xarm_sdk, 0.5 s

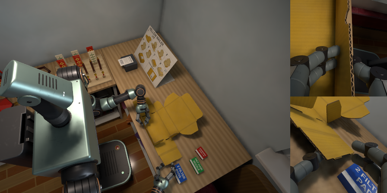R 459 -213 44, 70 68 -19, 65 -50 58, 40, tips 0 -29 146, 12 28 147, -12 28 147. L 388 78 61, -9 -68 -73, -97 -11 22, 0, tips 0 8 145, 12 -5 144, -12 -8 145. Base. Camera 248 -276 1082, 18 47 -86, 96 -29 4
right.set_servo_cartesian([458.6, -212.7, 43.7, 108.5, -52.4, 119.4])
right.set_gripper_position(268)
right.move_thumb(0.0, -29.0, 145.6)
right.move_index(11.5, 28.0, 146.8)
right.move_middle(-11.5, 27.6, 146.8)
left.set_servo_cartesian([388.0, 77.6, 61.0, 163.1, -40.3, -72.3])
left.set_gripper_position(0)
left.move_thumb(0.0, 8.4, 144.5)
left.move_index(11.5, -4.7, 144.4)
left.move_middle(-11.5, -8.3, 145.2)
base.move(0.0, 0.0, 0.0)

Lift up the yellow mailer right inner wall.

right.set_servo_cartesian([465.1, -204.6, 63.8, 108.0, -55.7, 121.5])
right.move_middle(-11.5, 27.7, 146.7)
left.set_servo_cartesian([377.5, 75.4, 26.6, 179.6, -41.4, -83.2])
left.move_thumb(0.0, -10.2, 134.1)
left.move_index(11.5, 7.1, 138.8)
left.move_middle(-11.5, 6.3, 138.5)
base.move(0.0, 0.1, 0.0)
